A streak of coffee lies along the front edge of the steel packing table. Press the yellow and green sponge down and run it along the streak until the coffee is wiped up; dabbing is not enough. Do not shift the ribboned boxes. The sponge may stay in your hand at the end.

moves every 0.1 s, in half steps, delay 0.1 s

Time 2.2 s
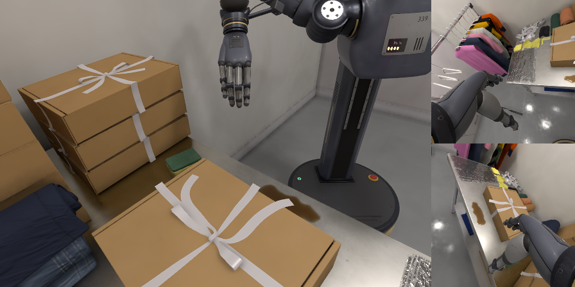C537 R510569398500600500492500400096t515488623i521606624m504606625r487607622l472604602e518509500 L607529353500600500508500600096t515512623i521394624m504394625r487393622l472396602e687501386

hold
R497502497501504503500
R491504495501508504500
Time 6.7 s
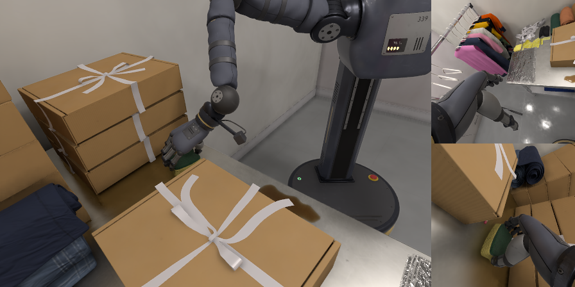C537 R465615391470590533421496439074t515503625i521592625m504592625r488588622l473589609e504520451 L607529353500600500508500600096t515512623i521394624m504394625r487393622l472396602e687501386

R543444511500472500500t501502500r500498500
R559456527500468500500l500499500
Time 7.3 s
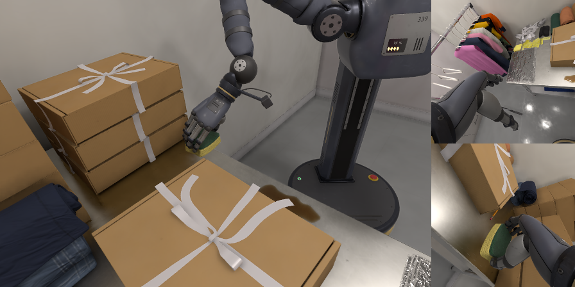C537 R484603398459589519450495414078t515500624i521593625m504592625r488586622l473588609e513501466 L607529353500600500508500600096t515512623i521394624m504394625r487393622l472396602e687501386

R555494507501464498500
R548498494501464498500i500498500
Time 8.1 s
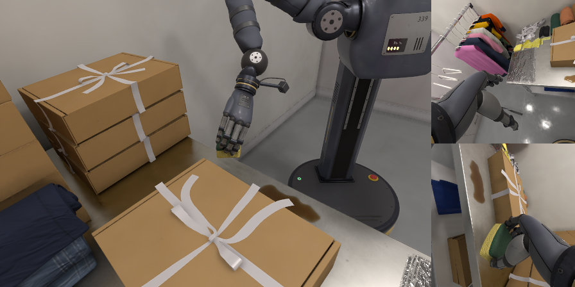C537 R501603391455589497499496400079t515499624i521593625m504592625r488586622l473588609e512502472 L607529353500600500508500600096t515512623i521394624m504394625r487393622l472396602e687501386

R525512453500464500500
R525512453498462499500
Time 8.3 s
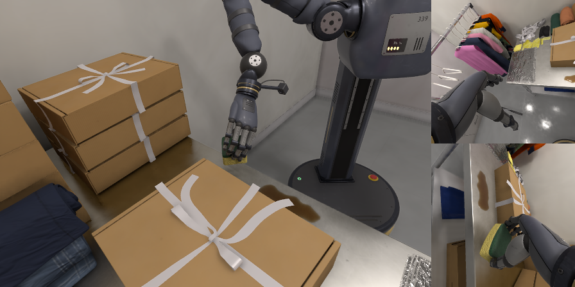C537 R504605384457590490515496401079t515499624i521593625m504592625r488586622l473588609e510505468 L607529353500600500508500600096t515512623i521394624m504394625r487393622l472396602e687501386

R523516453498462499500
R521522454500464500500
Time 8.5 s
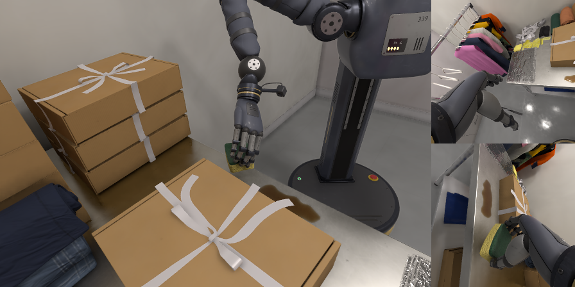C537 R506606380458590485526496404079t515499624i521593625m504592625r488586622l473588609e509507467 L607529353500600500508500600096t515512623i521394624m504394625r487393622l472396602e687501386

R518532462500468500500
R512546476500476500500
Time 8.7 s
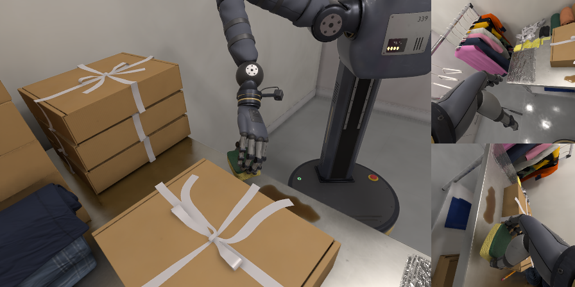C537 R509610374461590479541496409079t515499624i521593625m504592625r488586622l473588609e507512463 L607529353500600500508500600096t515512623i521394624m504394625r487393622l472396602e687501386

R505548489498484499500
R501538498498492499500t500504500
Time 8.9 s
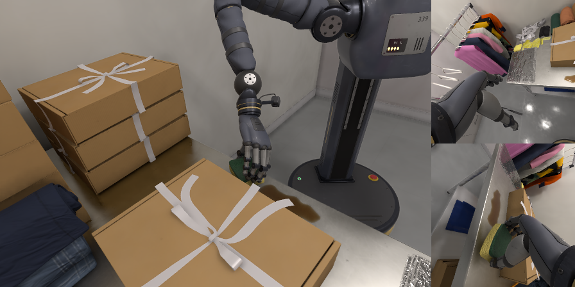C537 R510615373462590476546496412079t515499624i521593625m504592625r488586622l473588609e504518462 L607529353500600500508500600096t515512623i521394624m504394625r487393622l472396602e687501386

R502524501
R502510501500498500500
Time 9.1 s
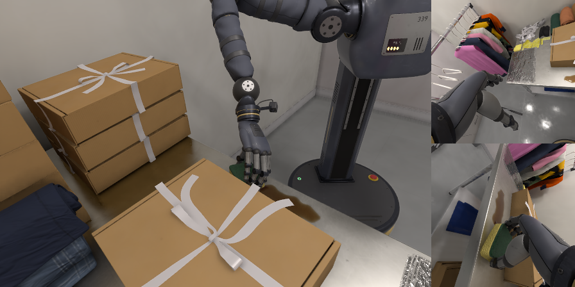C537 R510618373463589475548495412080t515498624i521594625m504593625r488586622l473588609e503521462 L607529353500600500508500600096t515512623i521394624m504394625r487393622l472396602e687501386

hold
hold
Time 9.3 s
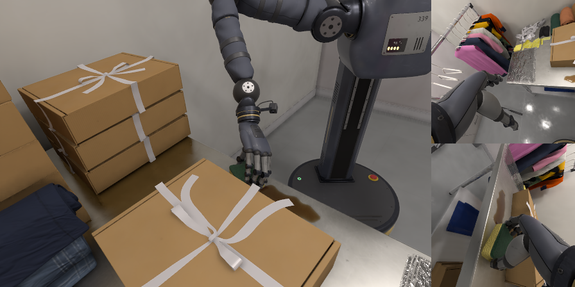C537 R510618373463589475548496413080t514498624i521593625m504593625r488586622l473588609e503521462 L607529353500600500508500600096t515512623i521394624m504394625r487393622l472396602e687501386

hold
R508504494
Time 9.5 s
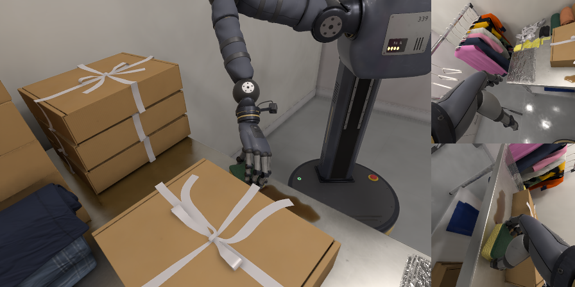C537 R510618373463589475548495413080t514498624i521593625m504593625r488586622l473588609e503521462 L607529353500600500508500600096t515512623i521394624m504394625r487393622l472396602e687501386

R518504483
R532504472e501502463
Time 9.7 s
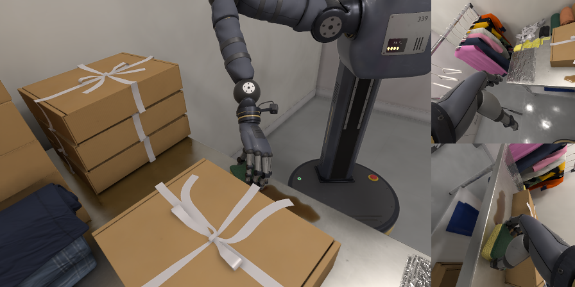C537 R512618371463589475548495413080t514498624i521593625m504593625r488586622l473588609e503522460 L607529354500600500508500600096t515512623i521394624m504394625r487393622l472396602e687501386

R540504464e504498453
R546504460e506502447
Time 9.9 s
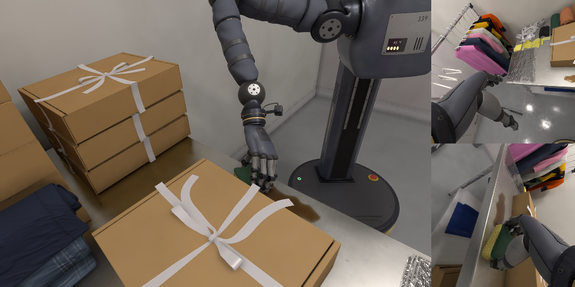C537 R515619367463589475548496413080t514498624i521593625m504593625r487586622l473588609e503521455 L607529353500600500508500600096t515512623i521394624m504394625r487393622l472396602e687501386

R547504458e505506449
R547502458e508504448
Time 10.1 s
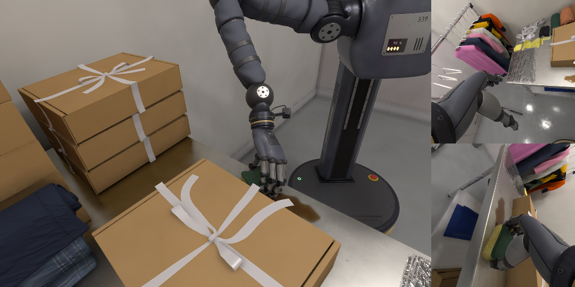C537 R519619364463589475548496413080t514498624i521593625m504593625r487586622l473588609e504521452 L607529353500600500508500600096t515512623i521394624m504394625r487393622l472396602e687501386

R547502458e510502447
R547502458e513502445
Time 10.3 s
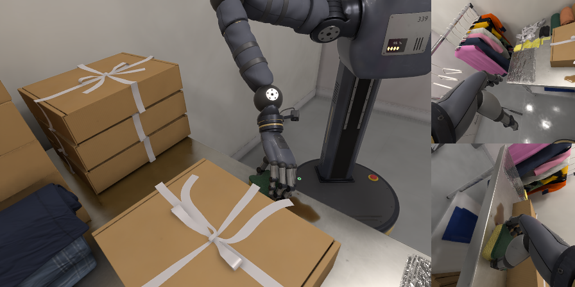C537 R525619359463589475548496413080t514498624i521593625m504593625r487586622l473588609e505521444 L607529354500600500508500600096t515512623i521394624m504394625r487393622l472396602e687501386

R547502458
R546502460
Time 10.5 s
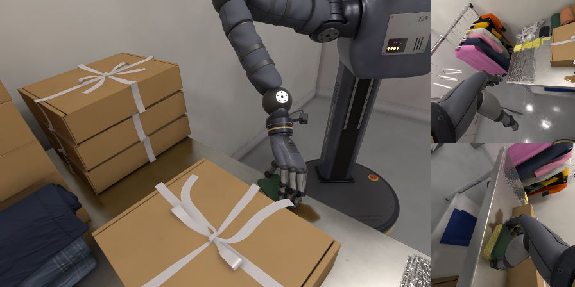C537 R530619354463589475548496412080t514498624i521593625m504593625r487586622l473588609e507521438 L607529353500600500508500600096t515512623i521394624m504394625r487393622l472396602e687501386

R546502460
R547502458
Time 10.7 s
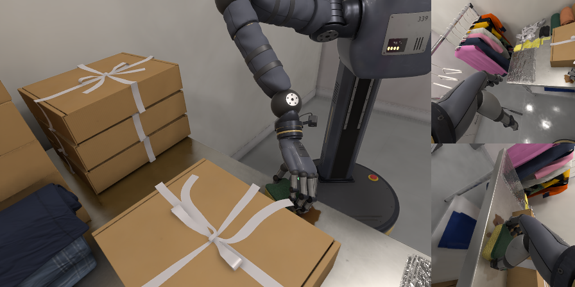C537 R533619351463589475548496413080t514498624i521593625m504593625r487586622l473588609e508521435 L607529353500600500508500600096t515512623i521394624m504394625r487393622l472396602e687501386

R547502458
R549502459
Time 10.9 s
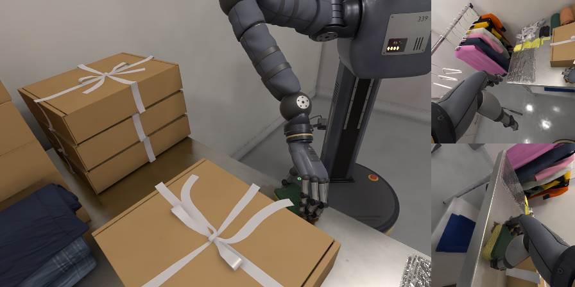C537 R538619347463589475548496413080t514498624i521593625m504593625r487586622l473588609e511521430 L607529353500600500508500600096t515512623i521394624m504394625r487393622l472396602e687501386

R547502458
R546502460
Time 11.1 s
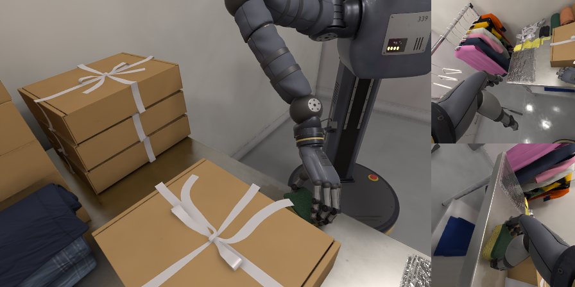C537 R542619343463589475548496412080t514498624i521593625m504593625r487586622l473588609e514520424 L607529353500600500508500600096t515512623i521394624m504394625r487393622l472396602e687501386

R543498463
R531480474
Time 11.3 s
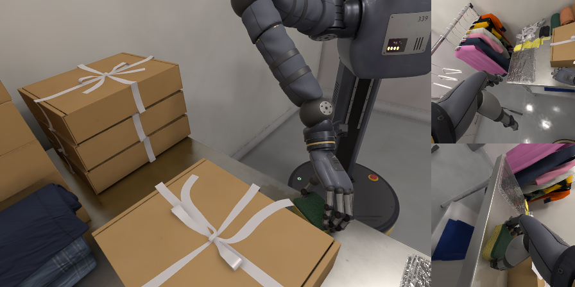C537 R547619339463589475548496413080t514498624i521593625m504593625r487586622l473588609e518520419 L607529353500600500508500600096t515512623i521394624m504394625r487393622l472396602e687501386

R520460490
R522442511
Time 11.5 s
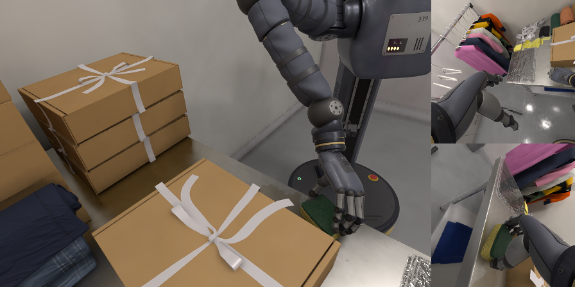C537 R550616336463590475548496412080t515498624i521593625m504593625r487586622l473588609e521518415 L607529353500600500508500600096t515512623i521394624m504394625r487393622l472396602e687501386

R530438526
R526452525e504466522
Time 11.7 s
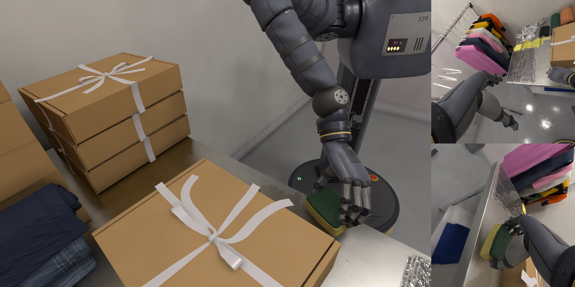C537 R553608339463590475548495413080t515498624i521593625m504593625r488586622l473588609e523511418 L607529353500600500508500600096t515512623i521394624m504394625r487393622l472396602e687501386

R518470516e497484518
R508488509
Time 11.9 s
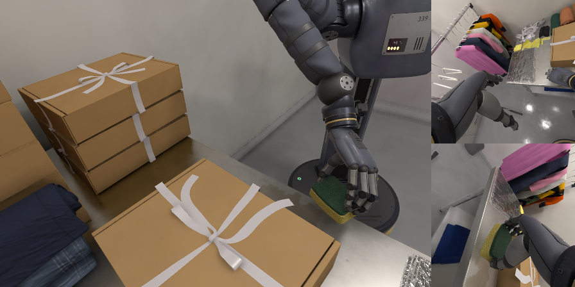C537 R555604341463589475548495413080t515498624i521593625m504593625r488586622l473588609e522509420 L607529354500600500508500600096t515512623i521394624m504394625r487393622l472396602e687501386

R503496503
hold
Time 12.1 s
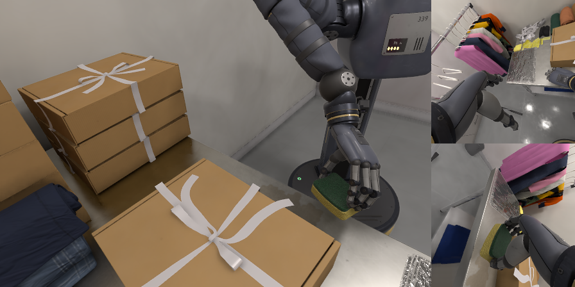C537 R555604341463590475548496413080t515498624i521593625m504593625r488586622l473588609e522509421 L607529353500600500508500600096t515512623i521394624m504394625r487393622l472396602e687501386

hold
hold
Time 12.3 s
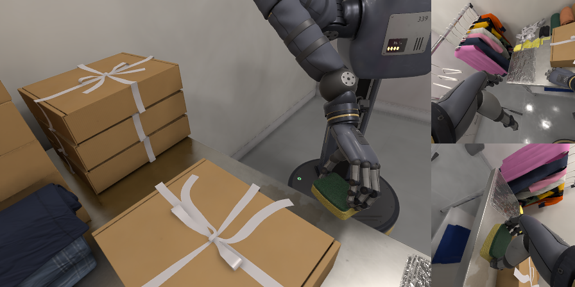C537 R556604341463590475548496413080t515498624i521593625m504593625r488586622l473588609e522508421 L607529353500600500508500600096t515512623i521394624m504394625r487393622l472396602e687501386

hold
hold
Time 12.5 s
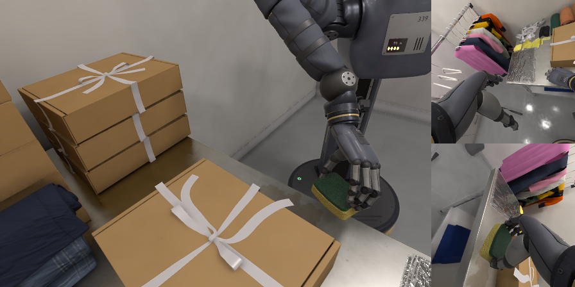C537 R556604341463590475548496413080t515498624i521593625m504593625r488586622l473588609e522508420 L607529353500600500508500600096t515512623i521394624m504394625r487393622l472396602e687501386

hold
hold
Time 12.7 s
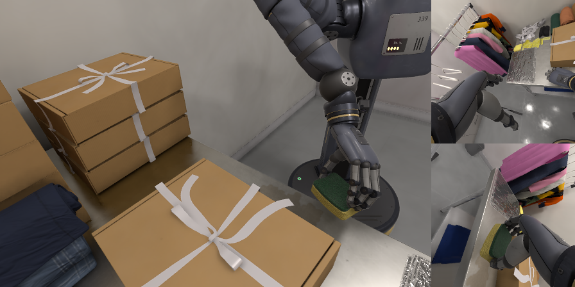C537 R555604341463590475548496413080t515498624i521593625m504593625r488586622l473588609e522508420 L607529353500600500508500600096t515512623i521394624m504394625r487393622l472396602e687501386

hold
hold
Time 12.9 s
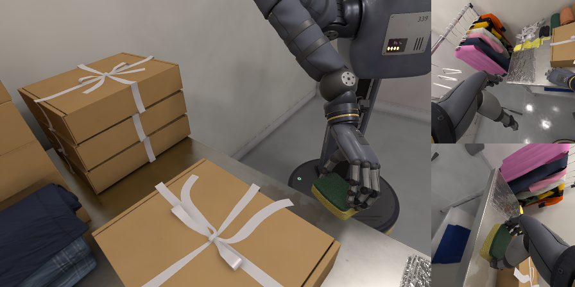C537 R556604341463590475548496413080t515498624i521593625m504593625r488586622l473588609e522508420 L607529353500600500508500600096t515512623i521394624m504394625r487393622l472396602e687501386

hold
R500500500
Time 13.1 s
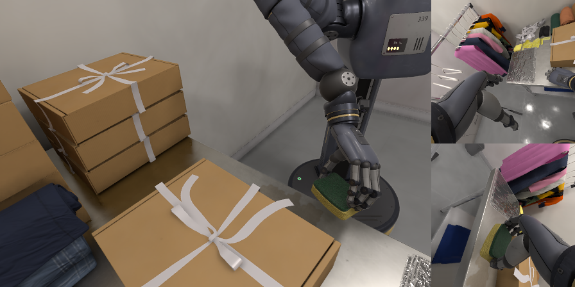C537 R556604341463590475548496413080t515498624i521593625m504593625r488586622l473588609e522508420 L607529353500600500508500600096t515512623i521394624m504394625r487393622l472396602e687501386

hold
hold
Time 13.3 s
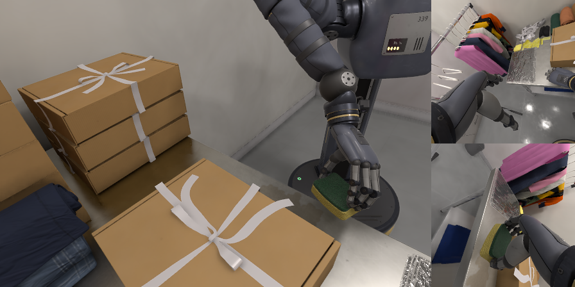C537 R555604341463590475548496413080t515498624i521593625m504593625r488586622l473588609e522508420 L607529353500600500508500600096t515512623i521394624m504394625r487393622l472396602e687501386

hold
hold
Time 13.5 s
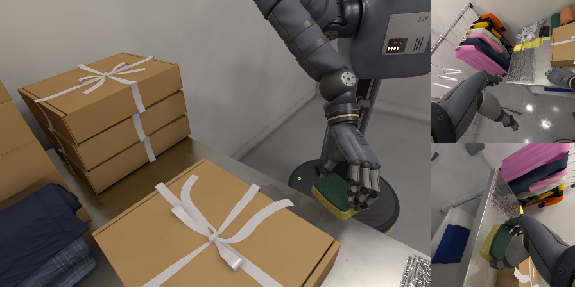C537 R555604341463590475548496413080t515498624i521593625m504593625r488586622l473588609e522508420 L607529353500600500508500600096t515512623i521394624m504394625r487393622l472396602e687501386

done
